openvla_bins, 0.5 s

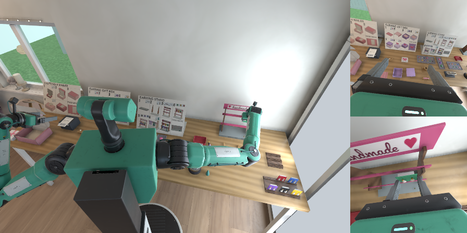R 558 31 1365, 13 30 94, 97 14 -18, 47. L -703 -2 954, 27 -12 95, 95 19 -24, 110. Base. Camera 1096, -2 -76 -65

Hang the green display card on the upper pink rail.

130 121 137 127 129 128 104 128 128 128 128 128 128 255 128 128 128
